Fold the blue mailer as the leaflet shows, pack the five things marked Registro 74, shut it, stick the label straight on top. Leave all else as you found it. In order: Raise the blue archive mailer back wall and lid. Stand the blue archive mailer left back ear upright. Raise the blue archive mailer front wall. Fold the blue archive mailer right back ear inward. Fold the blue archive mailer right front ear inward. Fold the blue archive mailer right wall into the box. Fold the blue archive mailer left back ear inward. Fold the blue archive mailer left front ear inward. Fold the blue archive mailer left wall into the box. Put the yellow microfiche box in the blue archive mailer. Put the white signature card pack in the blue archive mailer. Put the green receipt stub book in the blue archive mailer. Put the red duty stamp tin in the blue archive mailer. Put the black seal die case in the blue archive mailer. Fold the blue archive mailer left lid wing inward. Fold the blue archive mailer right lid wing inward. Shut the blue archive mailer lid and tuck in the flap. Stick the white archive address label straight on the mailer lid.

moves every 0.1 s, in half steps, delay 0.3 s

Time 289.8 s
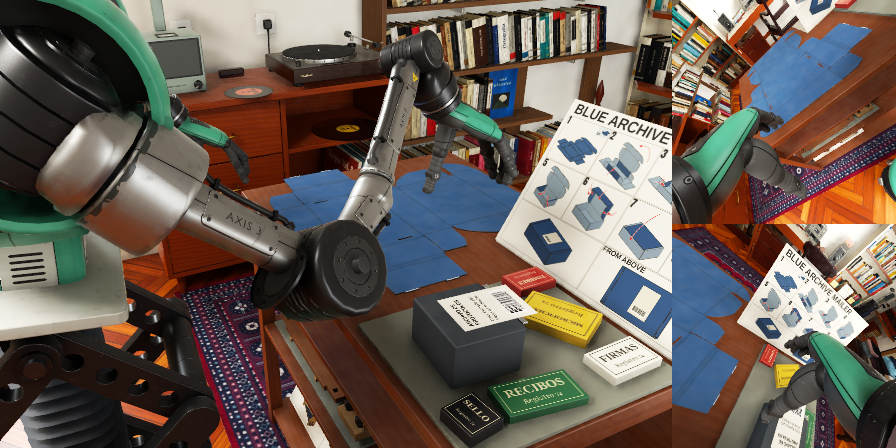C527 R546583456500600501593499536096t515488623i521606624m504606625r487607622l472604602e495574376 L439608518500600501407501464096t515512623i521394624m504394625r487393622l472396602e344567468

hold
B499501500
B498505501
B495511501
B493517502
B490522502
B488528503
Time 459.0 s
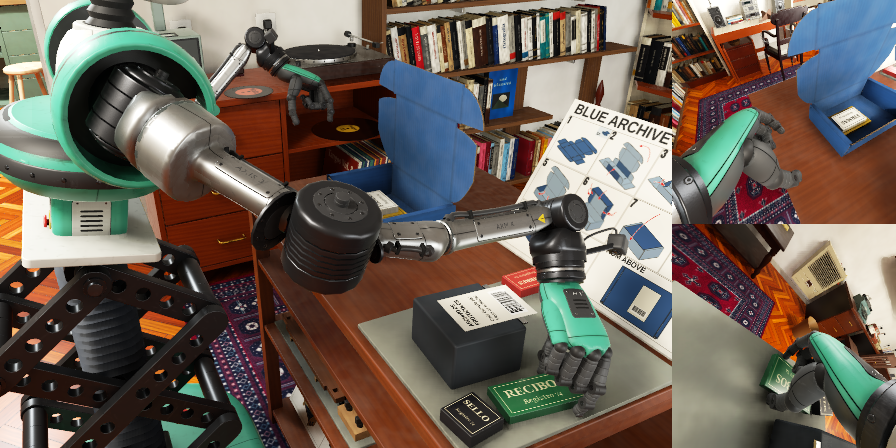C527 R571632397480598494527500404040t515508625i515583625m506544575r490540566l478539559e496571389 L485598585513588455404500472044t515494624i515413626m506457574r490460566l479461560e397608570

Rt500499500i500499500
Rt501511499i501489499m500500498r500501499l501500499
Rt501523497i502478496m500500497r500500497l501500497
Rt502533494i503469492m500500497
Rm500500497r500500497
Rt503534492i504468490m500500497r500500497l501501497
Rm500500497
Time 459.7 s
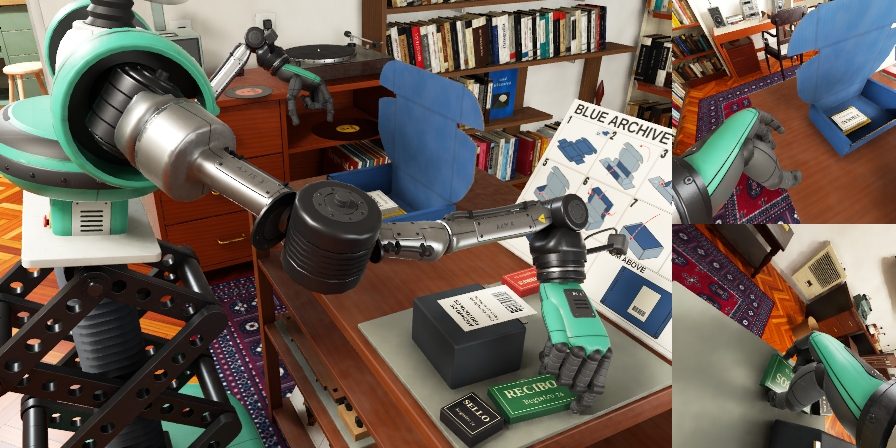C527 R571632397480598494527500404034t515511624i515577625m506544573r490540565l479539558e496571389 L485598585513588455404500472044t515494624i515413626m506457574r490460566l479461560e397608570

Rm500500497r500500497
Rt502533492m500500497r500501497l500500498
R500484500
R500454500m500500497r500501497l500500498
R500428500
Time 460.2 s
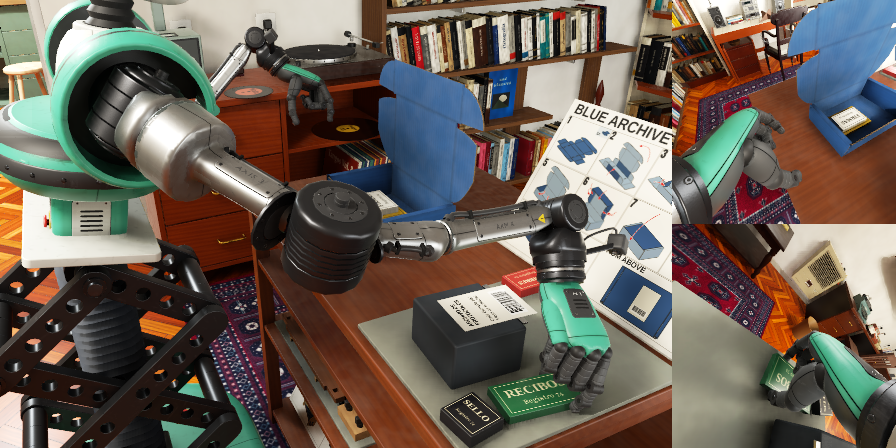C527 R571632397480598494527500404033t515513624i515577625m506544569r490540561l479540554e496571389 L485598585513588455404500472044t515494624i515413626m506457574r490460566l479461560e397608570

R498420501m500500497r500501498l500501499
R498420501
R500422500
R500438500m500501499r500501499l500501499
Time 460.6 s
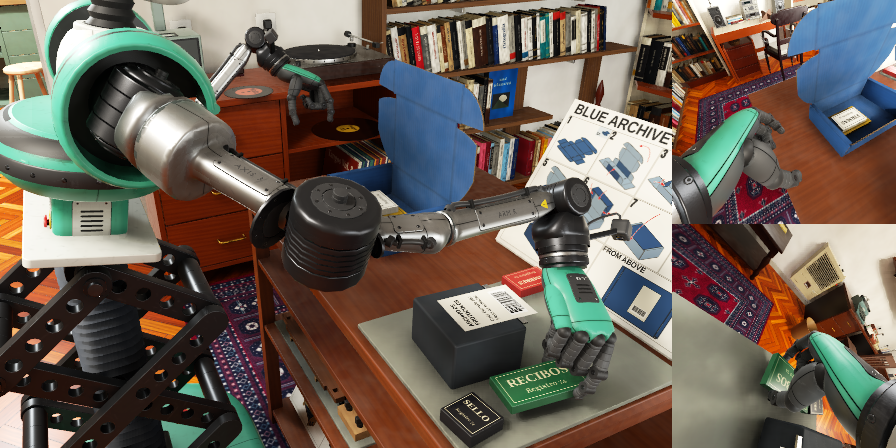C527 R571625397480598494527500404033t515513624i515577625m506544565r490541557l479540552e496569387 L485598585513588455404500472044t515494624i515413626m506457574r490460566l479461560e397608570

R500466500
hold
hold
hold
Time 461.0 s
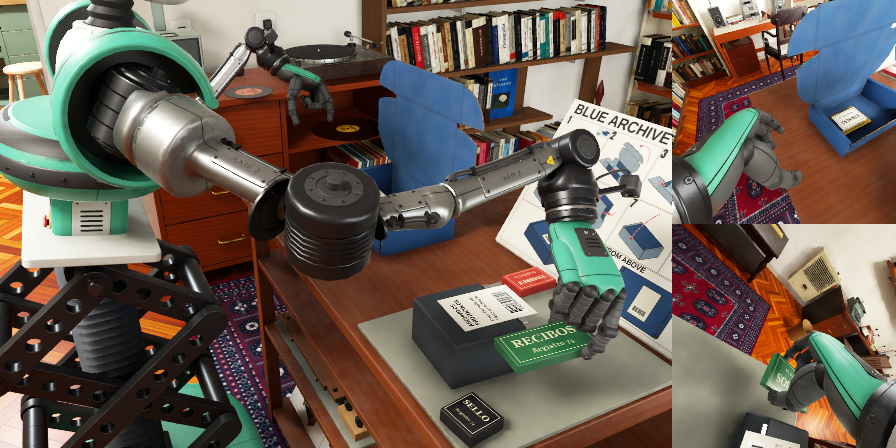C527 R571610397480598494527500404033t515513624i515577625m506544563r490542556l478541551e497565386 L485598585513588455404500472044t515494624i515413626m506457574r490460566l479461560e397608570

R487486536500488500500
R475474571500476500500e499488494
R465478596500468500500e500484496
R462490604501466502500e505484502
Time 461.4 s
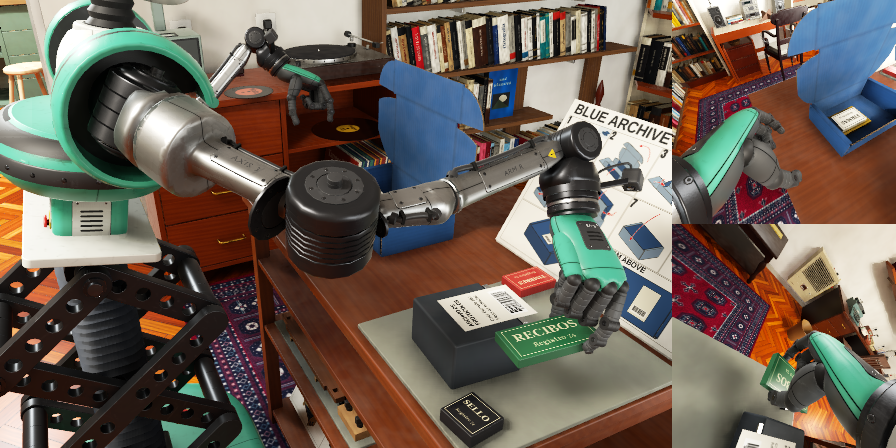C527 R571609397480598494527500404033t515513624i515577625m506545563r490542556l478542551e497565386 L485598585513588455404500472044t515494624i515413626m506457574r490460566l479461560e397608570

R460498609501464502500e510488511
R460500609501464502500e513492518
R460498609501464502500e516494523
R459500610501464502500e520496530
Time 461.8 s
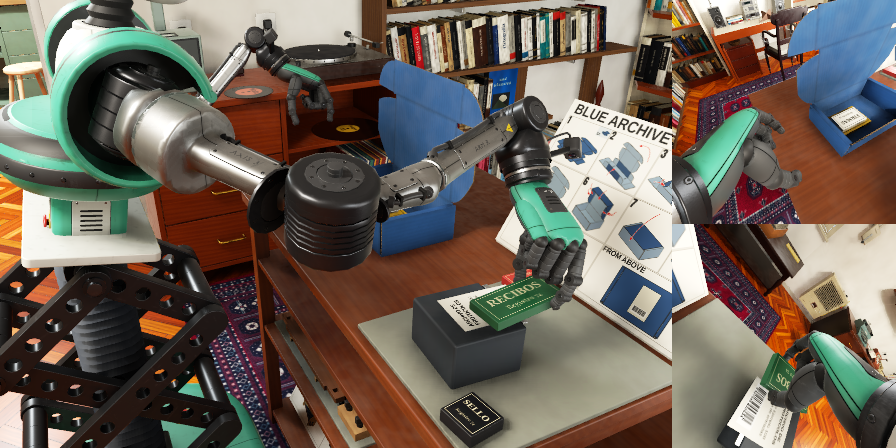C527 R564605417482598490548499412033t515513624i515577625m506545563r490542556l478542551e497562385 L485598585513588455404500472044t515494624i515413626m506457574r490460566l479461560e397608570

R460500609501464502500e522498536
R460498609503464501500e522500540
R460500609501464502500e523504547
R460498609500464500500e523496551
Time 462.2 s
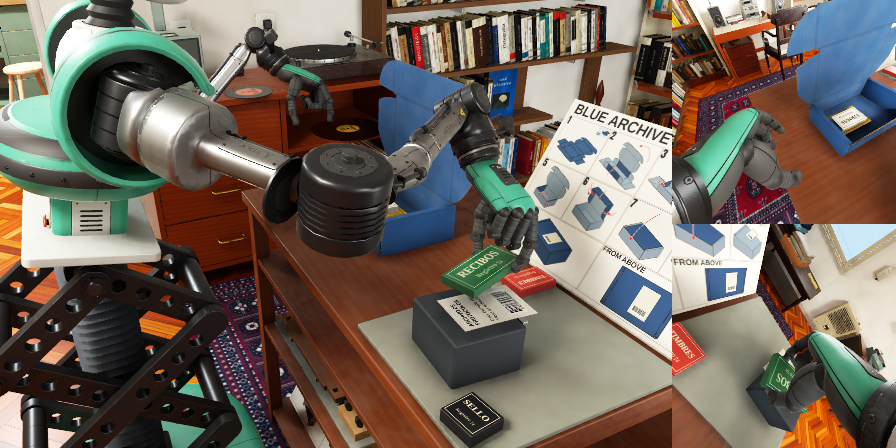C527 R556605439485598485569499427033t515513624i515577625m506545563r490542556l478542551e500561390 L485598585513588455404500472044t515494624i515413626m506457574r490460566l479461560e397608570

R460500607500464500500e525480555
R460498607503464501500e526462556
R460498607501466502500e524466562
R461498606501464502500e520482571
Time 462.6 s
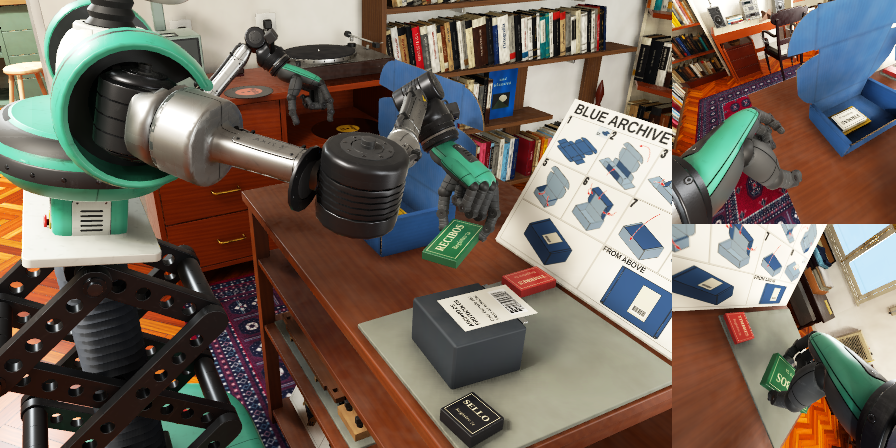C527 R548605460489598482585499447033t515513624i515577625m506545563r490542556l478542551e505561400 L485598585513588455404500472044t515494624i515413626m506457574r490460566l479461560e397608570

R460500607500464500500e514496569
R460500607502464499500e511500571
R460498607503464501500e506500575
R461498606501464502500e502500575
